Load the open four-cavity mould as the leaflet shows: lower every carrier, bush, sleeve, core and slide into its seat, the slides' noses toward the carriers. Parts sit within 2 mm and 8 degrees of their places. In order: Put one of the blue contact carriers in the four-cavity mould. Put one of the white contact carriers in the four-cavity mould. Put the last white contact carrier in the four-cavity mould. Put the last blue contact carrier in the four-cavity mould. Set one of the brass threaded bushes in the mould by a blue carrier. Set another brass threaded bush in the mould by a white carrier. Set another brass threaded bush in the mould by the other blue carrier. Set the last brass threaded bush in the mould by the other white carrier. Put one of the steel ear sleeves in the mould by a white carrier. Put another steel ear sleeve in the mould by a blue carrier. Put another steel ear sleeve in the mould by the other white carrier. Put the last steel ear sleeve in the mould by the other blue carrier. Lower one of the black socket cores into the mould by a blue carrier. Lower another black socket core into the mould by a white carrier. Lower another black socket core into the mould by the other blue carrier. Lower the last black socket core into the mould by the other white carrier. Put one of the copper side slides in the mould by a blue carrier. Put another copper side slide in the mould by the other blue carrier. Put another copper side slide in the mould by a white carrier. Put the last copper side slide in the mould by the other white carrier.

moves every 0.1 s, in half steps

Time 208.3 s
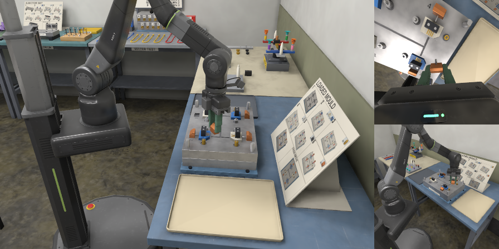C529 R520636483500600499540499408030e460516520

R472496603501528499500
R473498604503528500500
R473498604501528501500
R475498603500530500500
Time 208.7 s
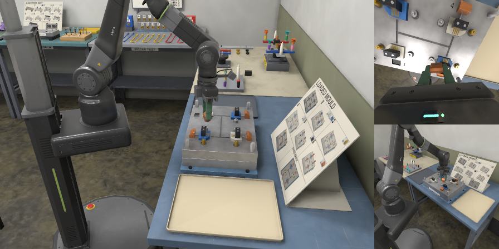C529 R515635506500600500519500402030e454511531

R473498604500530500500
R473498604501528499500
R475500600501528499500
R476510587501524501500
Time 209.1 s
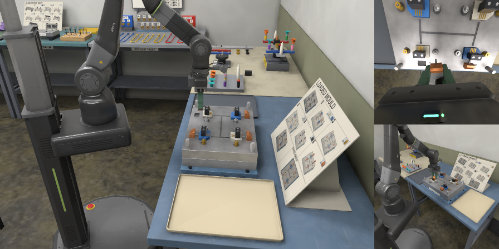C529 R509636528501600499497499400030e448508541

R481522572501520501500
R488538545501514499500
R494546523501506499500
R499540507
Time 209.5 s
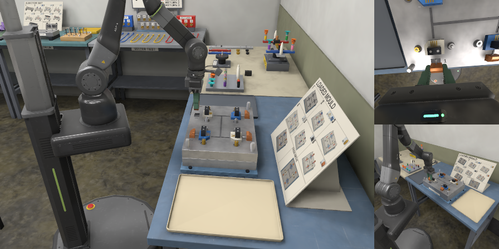C529 R507643539500600500487500401030e452510546

R499528501
R497516500500500500500
R497506500
R497502500
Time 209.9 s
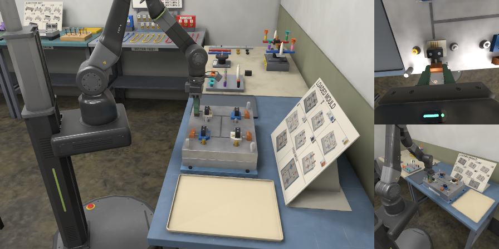C529 R507648539500600500487500401030e456512547

hold
hold
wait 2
R500500500
R501502499
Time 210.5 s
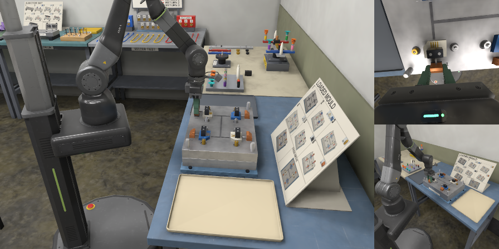C529 R507648539500600500487500401030e456512547

R499504499
R497504500
R497506500
R499506499
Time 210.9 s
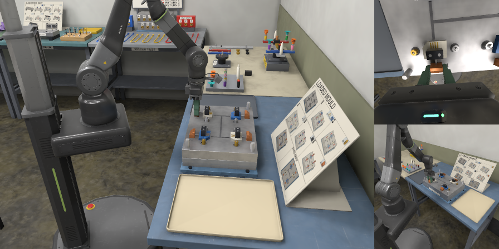C529 R507650539500600500487500401030e458513547

R499506499
R497504500
R497502500
hold
hold
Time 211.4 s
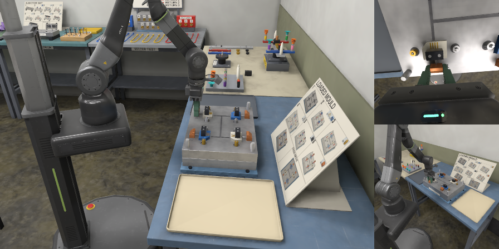C529 R507651539500600500487500401030e459514547

R500500500500500500515
R500500500500500500513
R497500500
R497500500
hold
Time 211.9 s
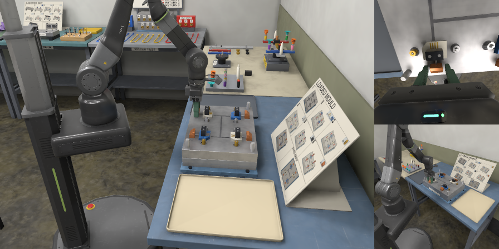C529 R507651539500600500487500401043e459514547

hold
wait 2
R497484500
R497464500500500500540
R497438500500500500540
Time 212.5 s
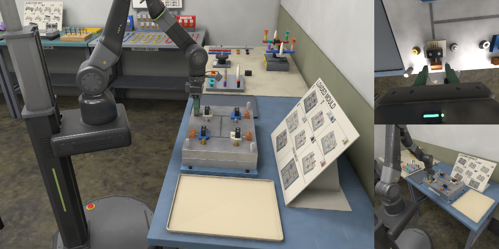C529 R507646539500600500487500401043e456512547

R493420499500500500540
R475408500500500500540
R455406499500500500531
R438412499
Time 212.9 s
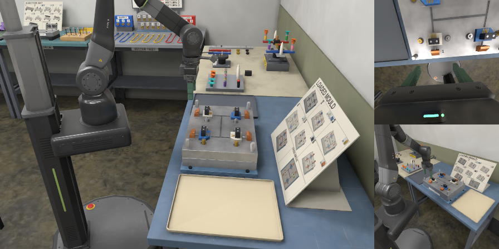C529 R500626539500600500487500401083e437504544

R432422499
R446438499
R466456500
R486480500
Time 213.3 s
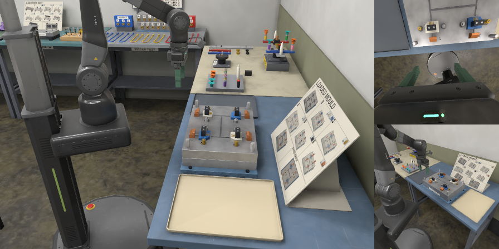C529 R490614539501600500487500401090e417500540

hold
R500500500
hold
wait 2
R501500501
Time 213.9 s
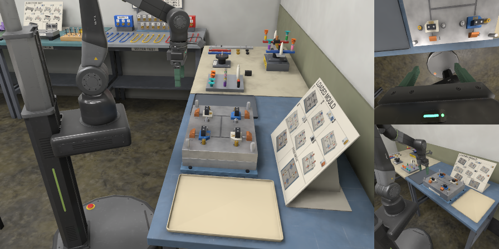C529 R490614539500600500487500401090e417500540

R503500500
hold
hold
hold
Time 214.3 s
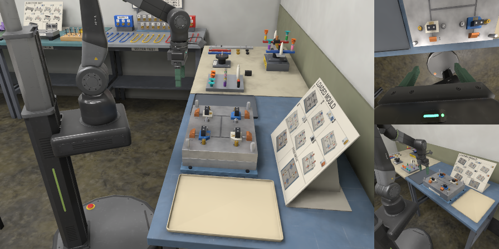C529 R491614539500600500487500401090e417500540

hold
hold
hold
hold
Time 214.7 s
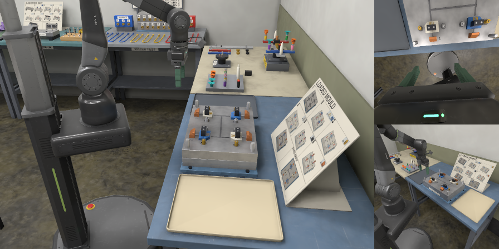C529 R491614539500600500487500401090e417500540

hold
hold
hold
hold
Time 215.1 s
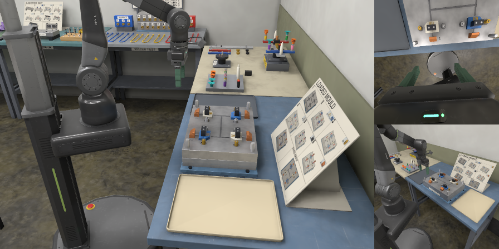C529 R491614539500600500487500401090e417500540

done
